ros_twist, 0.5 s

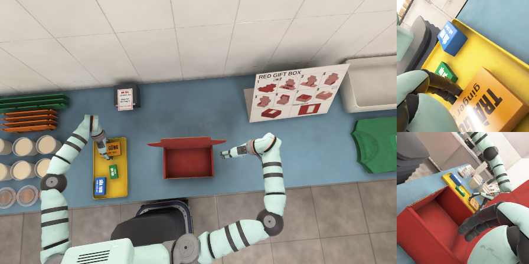R 445 -448 953, 1 26 -97, 1 97 26, 53, tips 13 6 104, 18 72 106, 3 72 106. L 560 145 819, 0 -14 -99, 100 1 0, 69, tips 13 1 104, 18 -81 105, 3 -79 105. Base. Camera 343 -296 1990, 21 -2 -98, -12 -99 0

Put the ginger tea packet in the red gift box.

right_twist: {linear: {x: 0.001, y: 0.000, z: 0.000}, angular: {x: 0.00, y: 0.00, z: 0.00}}
right_gripper: {position: 0.052}
right_thumb: {thumb_x: 0.000, thumb_y: 0.000, thumb_z: 0.000}
right_index: {index_x: 0.000, index_y: 0.000, index_z: 0.000}
right_middle: {middle_x: 0.000, middle_y: 0.000, middle_z: 0.000}
left_twist: {linear: {x: -0.001, y: 0.001, z: 0.065}, angular: {x: 0.00, y: 0.00, z: 0.00}}
left_gripper: {position: 0.050}
left_thumb: {thumb_x: 0.000, thumb_y: -0.024, thumb_z: 0.002}
left_index: {index_x: -0.002, index_y: 0.016, index_z: 0.002}
left_middle: {middle_x: 0.000, middle_y: 0.010, middle_z: 0.001}
cmd_vel: {linear: {x: 0.000, y: 0.000}, angular: {z: 0.000}}
